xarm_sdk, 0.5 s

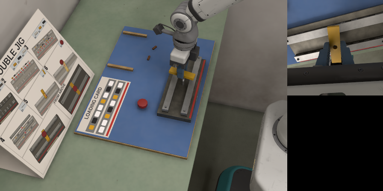R 454 -78 92, 0 0 -100, -9 -100 0, 21. Camera 269 738 991, 23 -59 -77, -94 -33 -3
arm.set_servo_cartesian([453.5, -77.6, 92.0, 179.8, -0.1, -5.3])
arm.set_gripper_position(164)

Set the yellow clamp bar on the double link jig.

arm.set_servo_cartesian([447.9, -77.4, 81.8, 179.7, -0.3, 3.8])
arm.set_gripper_position(3)
